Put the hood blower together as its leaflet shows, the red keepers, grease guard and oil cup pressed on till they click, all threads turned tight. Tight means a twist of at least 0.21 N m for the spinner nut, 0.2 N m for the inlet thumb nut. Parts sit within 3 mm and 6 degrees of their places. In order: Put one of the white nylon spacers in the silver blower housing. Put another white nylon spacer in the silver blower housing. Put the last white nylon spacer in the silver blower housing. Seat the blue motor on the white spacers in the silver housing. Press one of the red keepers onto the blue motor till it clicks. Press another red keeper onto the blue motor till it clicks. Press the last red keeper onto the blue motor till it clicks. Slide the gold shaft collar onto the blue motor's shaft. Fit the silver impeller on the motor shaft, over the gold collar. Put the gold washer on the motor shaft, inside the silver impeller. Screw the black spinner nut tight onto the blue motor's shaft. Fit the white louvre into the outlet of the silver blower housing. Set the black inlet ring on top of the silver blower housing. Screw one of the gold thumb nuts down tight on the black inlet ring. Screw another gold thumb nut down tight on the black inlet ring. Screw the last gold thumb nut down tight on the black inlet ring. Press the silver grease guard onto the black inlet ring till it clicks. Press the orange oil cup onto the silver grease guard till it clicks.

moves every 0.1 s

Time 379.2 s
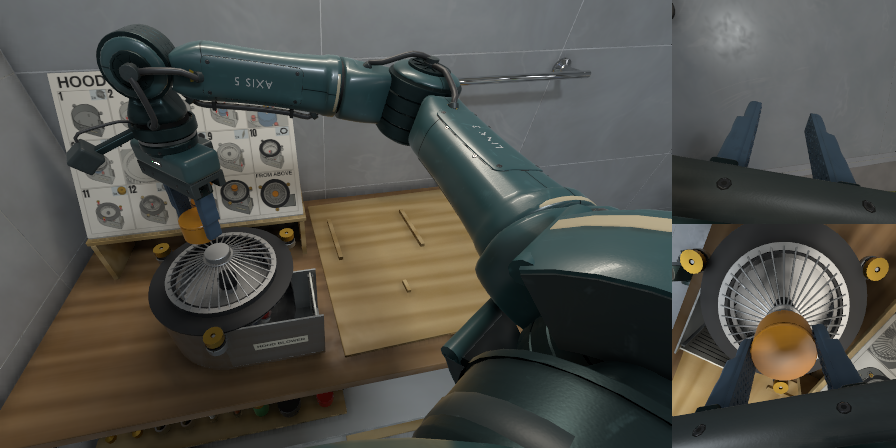C540 R449571335499600500417499555050e522528344 L457729135535590474504471404041e434606164 E460540

R502510502500500499500
R503520504501500499500
R503524504501500499500
R503520503501500499500
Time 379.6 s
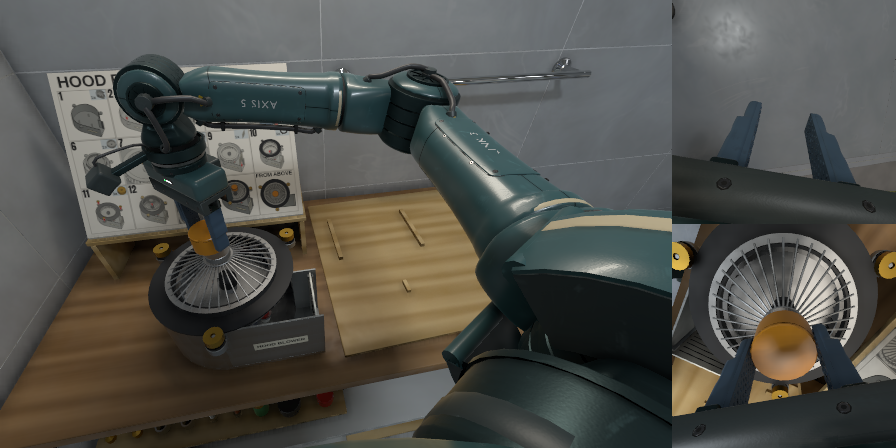C540 R450579336501600501417500555050e523531345 L457729135535590474504471404041e434606164 E460540

R502512502
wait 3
R500500500
hold
R500502500
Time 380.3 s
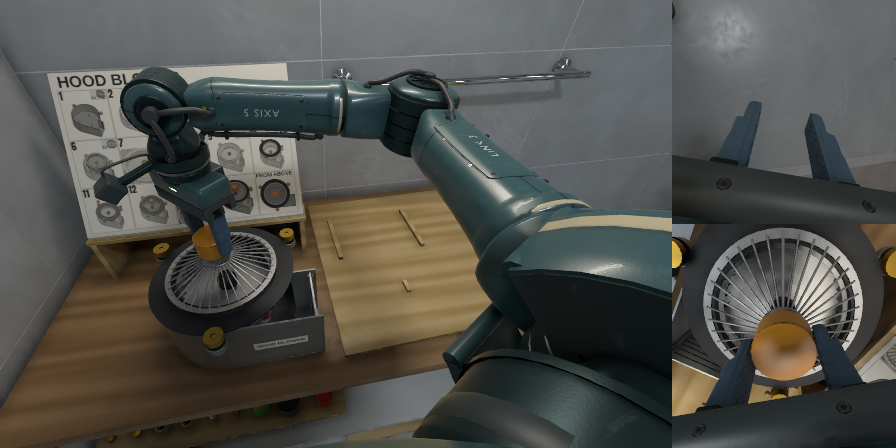C540 R450581336501600502417500555050e524533345 L457729135535590474504471404041e434606164 E460540

R500504500
R500505500
R500505500
R500505500
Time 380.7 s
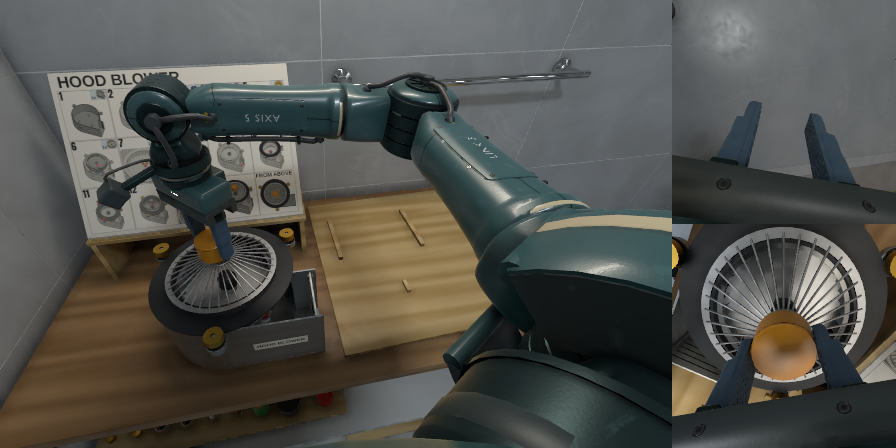C540 R450582336501600502417500555050e524533345 L457729135535590474504471404041e434606164 E460540

R500505500
R499505500
R499504500
hold
hold
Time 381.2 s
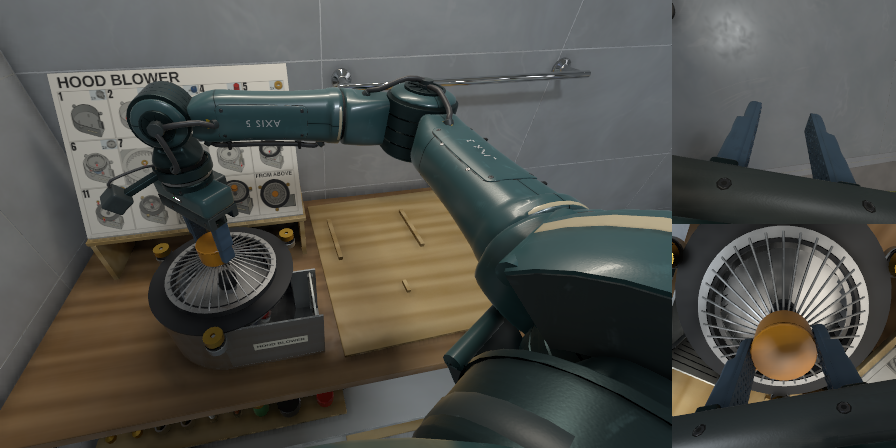C540 R450584336501600502417500555050e523534345 L457729135535590474504471404041e433606164 E460540

R499504500
R499506500
R499508500
R499509500
R499511500
R499513500
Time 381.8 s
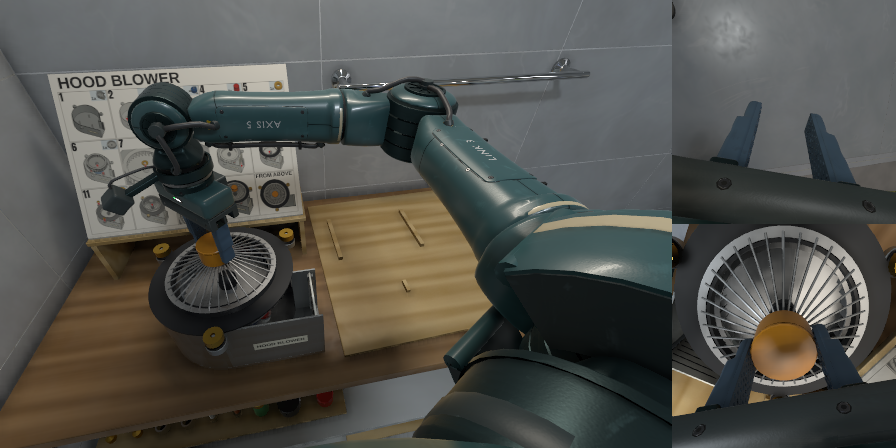C540 R450585337501600502417500555050e523535345 L456730135535590474504471404041e433606164 E460540

hold
hold
R499509499
R499505499
R499502499
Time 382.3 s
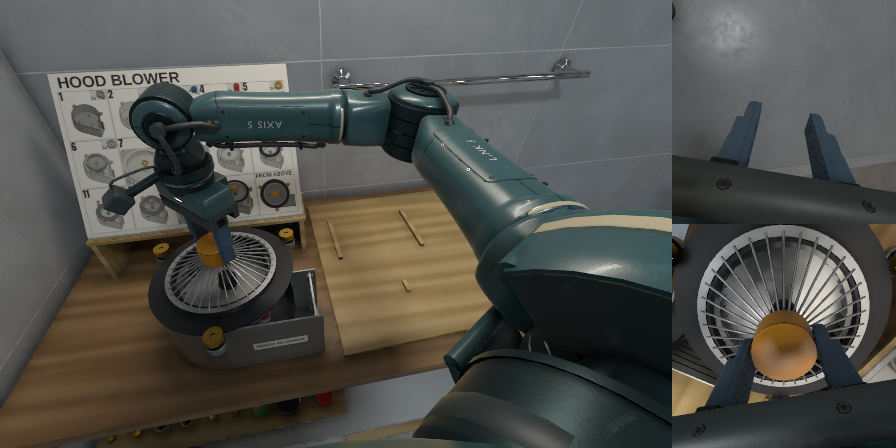C540 R450584336501600502417500555050e524535345 L457729135535590474504471404041e433606164 E460540

R499498499
hold
hold
R500500500500500500500
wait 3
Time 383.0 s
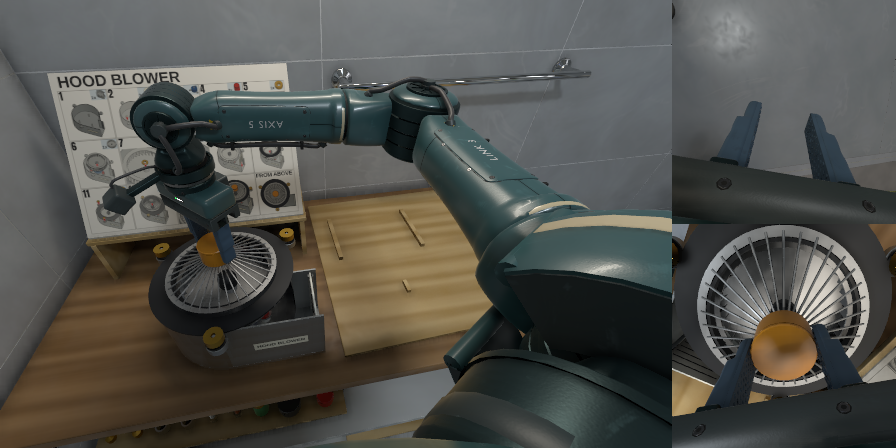C540 R450585336501600502417500555050e524535345 L457729135535590474504471404041e433606164 E460540

R500499500500500500513
R499498499
R499498499500500499500
R499499500
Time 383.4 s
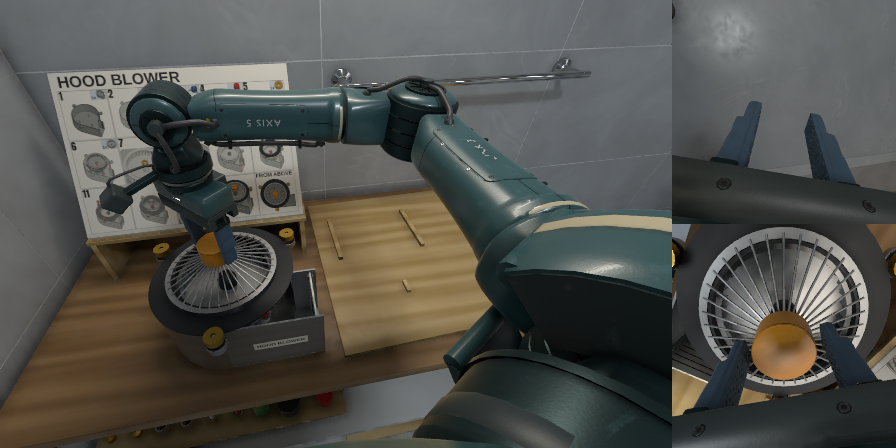C540 R450584336501600502417500555063e524534345 L457729135535590474504471404041e433606164 E460540

hold
hold
hold
R501486500
R503472499
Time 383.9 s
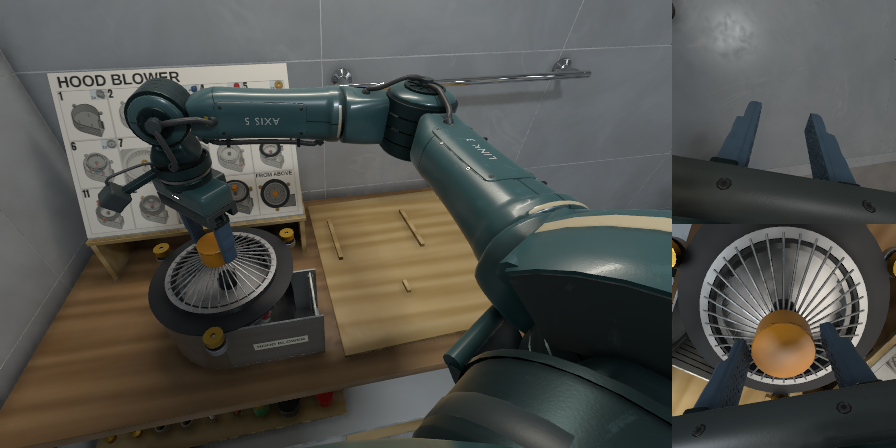C540 R450583336502600502417501555063e523533345 L457729135535590474504471404041e434606164 E460540

R512466497
R524467495
R536473493
R545480491
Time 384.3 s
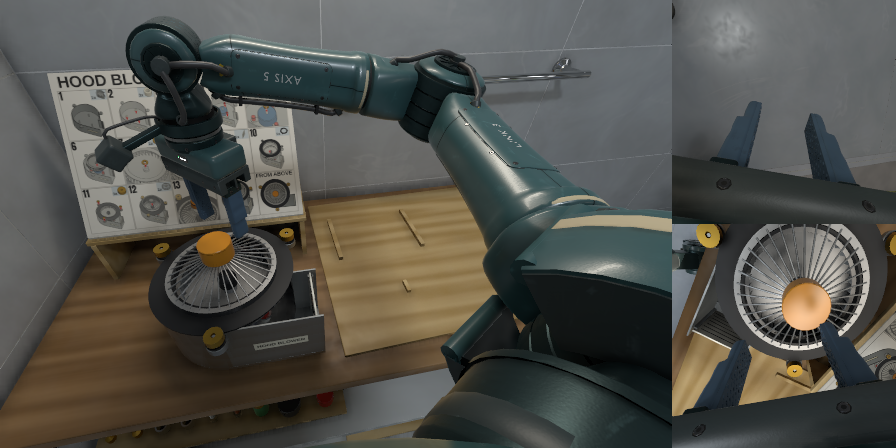C540 R460568334501600502417500555063e532528346 L457729135535590474504471404041e434606164 E460540

R549483490500499500500e548487499
R549484489e546484495
R542486490
R533488493
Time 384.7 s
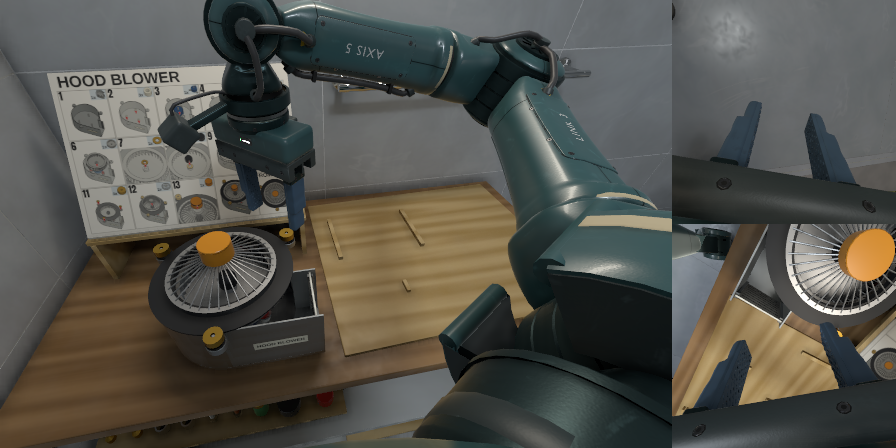C540 R480561330501600502416499555063e551523344 L457729135535590474504471404041e433606164 E460540

R518493496
hold
R500500500500500499500
hold
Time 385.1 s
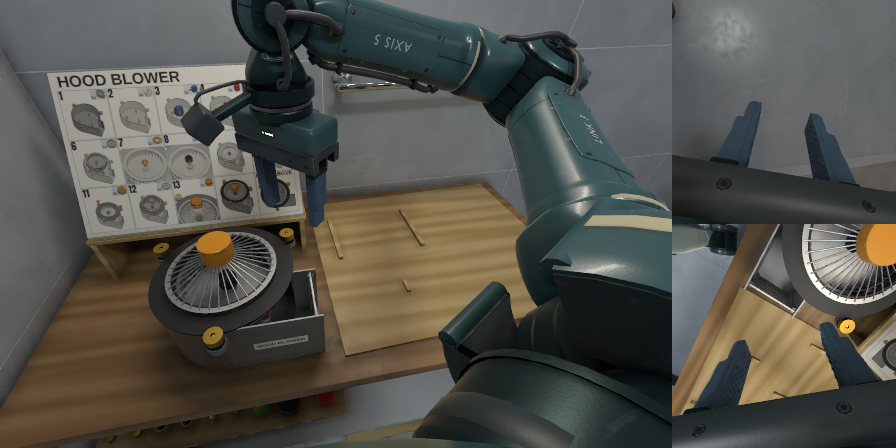C540 R485559329501600502416500555063e555523344 L457729135535590474504471404041e433606163 E460540

hold
hold
hold
hold
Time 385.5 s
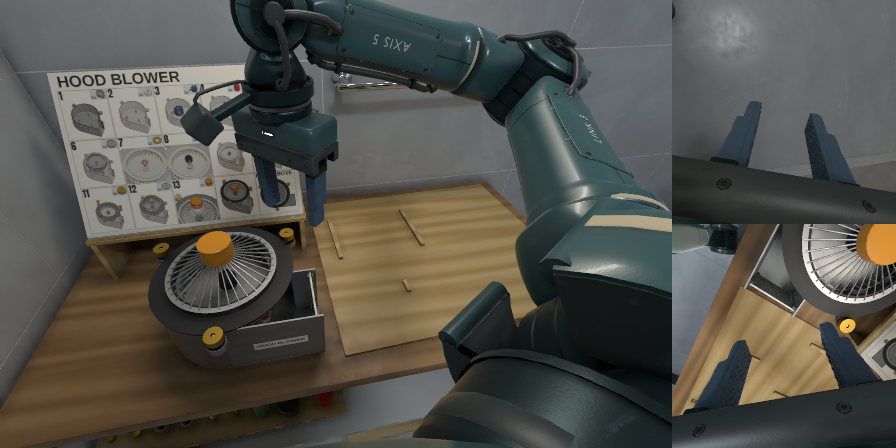C540 R485559329502600502416500555063e555523344 L457729135535590474504471404041e433606164 E460540

hold
hold
hold
hold
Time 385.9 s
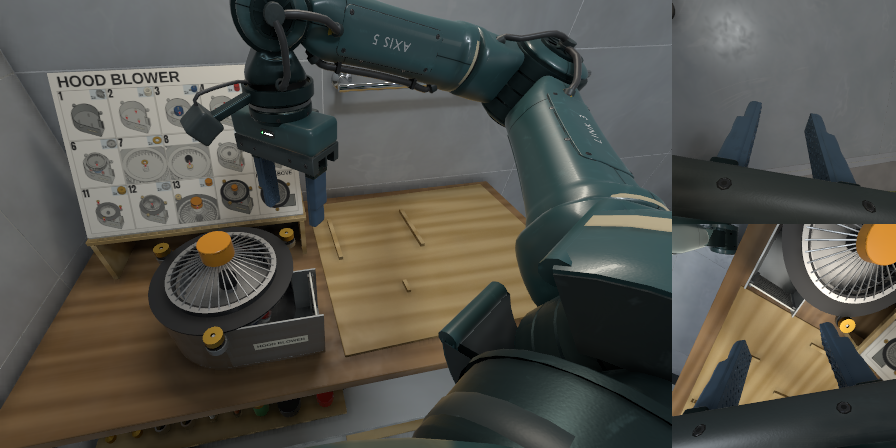C540 R485559329502600502416500555063e555523344 L457729135535590474504471404041e433606163 E460540

done
